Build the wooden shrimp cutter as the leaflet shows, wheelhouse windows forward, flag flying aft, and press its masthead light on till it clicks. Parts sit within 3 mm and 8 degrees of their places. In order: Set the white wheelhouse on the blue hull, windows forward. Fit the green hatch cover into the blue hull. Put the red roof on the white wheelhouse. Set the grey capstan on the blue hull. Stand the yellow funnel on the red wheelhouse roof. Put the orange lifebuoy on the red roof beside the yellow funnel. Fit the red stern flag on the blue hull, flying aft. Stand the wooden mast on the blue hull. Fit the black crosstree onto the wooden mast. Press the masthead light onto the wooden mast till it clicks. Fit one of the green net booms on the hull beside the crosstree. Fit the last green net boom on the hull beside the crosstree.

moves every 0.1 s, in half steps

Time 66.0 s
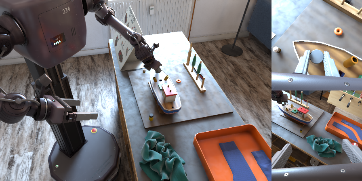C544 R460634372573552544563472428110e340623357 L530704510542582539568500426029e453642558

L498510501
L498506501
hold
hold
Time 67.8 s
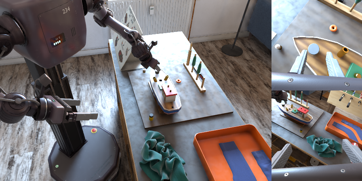C544 R460634372573552544563472428110e340623357 L527696503545582535562500421041e450644556

L478492430500532500500
L479500425500534500500
L479504425500534500500
L479506425500536500500
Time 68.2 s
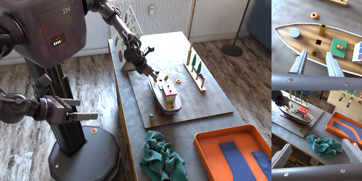C544 R460634372573552544563472428110e340623357 L522697486553582523540500408041e462641557

L479508425498536501500
L480512426498536501500
L483518427498536501500
L489526425498536501500
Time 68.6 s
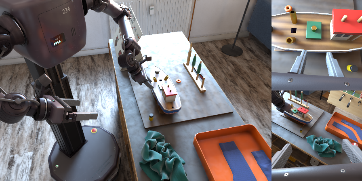C544 R460634372573552544563472428110e340623357 L519700470557582508513500401041e477639553

L490530424498536501500
L492532425498536501500
L491532428498536501500
L491532428500534500500
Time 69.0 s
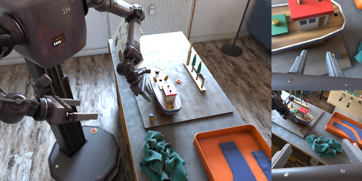C544 R460634372573552544563472428110e340623357 L518707453557582492486500401041e496634542

L492532433500534500500
L492530440498530501500
L494526453498524501500
L497524468500518500500
